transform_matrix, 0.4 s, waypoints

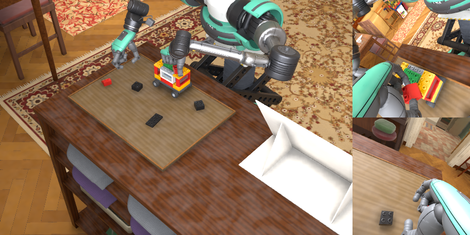R 559 4 921, -2 23 -97, 100 6 -1, 23, tips 16 20 107, 16 74 108, 6 43 74, -10 40 66, -21 39 60. L 446 169 957, 1 -1 -100, 33 94 -1, 16, tips 17 -25 106, 17 -68 108, 6 -45 63, -10 -42 56, -22 -42 51. Base. Camera 1163 1217 1969, -40 -59 -70, -82 57 -1
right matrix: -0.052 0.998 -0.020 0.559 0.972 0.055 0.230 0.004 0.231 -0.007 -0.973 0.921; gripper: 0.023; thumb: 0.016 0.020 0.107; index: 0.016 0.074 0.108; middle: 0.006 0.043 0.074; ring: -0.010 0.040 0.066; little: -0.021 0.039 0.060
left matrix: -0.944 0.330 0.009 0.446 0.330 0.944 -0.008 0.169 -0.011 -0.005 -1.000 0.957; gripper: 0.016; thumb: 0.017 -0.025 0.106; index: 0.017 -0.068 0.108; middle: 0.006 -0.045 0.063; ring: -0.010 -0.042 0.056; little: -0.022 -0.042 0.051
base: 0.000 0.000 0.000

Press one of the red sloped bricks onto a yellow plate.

right matrix: -0.194 0.979 -0.055 0.492 0.873 0.198 0.446 0.069 0.448 0.039 -0.893 0.951; gripper: 0.024; thumb: 0.016 0.020 0.106
left matrix: -0.797 0.604 0.005 0.437 0.604 0.797 -0.010 0.163 -0.010 -0.005 -1.000 0.957; gripper: 0.001; thumb: 0.017 -0.030 0.104; index: 0.018 -0.061 0.105; ring: -0.011 -0.042 0.056; little: -0.022 -0.042 0.050
